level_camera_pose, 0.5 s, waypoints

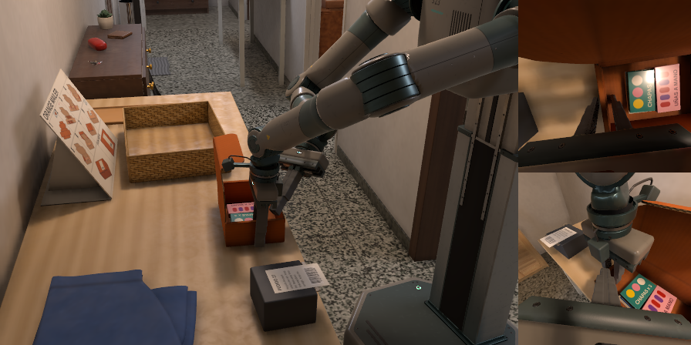R 43 699 1183, -46 58 -67, -75 15 64, 0. L 1 769 1164, -7 100 -1, -16 0 99, 28. Base. Camera 788, 0 45 89, 100 0 0
R511675546454558433425515564000 L500692541493600499484500599028 B500500500

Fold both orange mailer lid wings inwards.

R506669570464565433416509554000 L503674541486599499489500599028
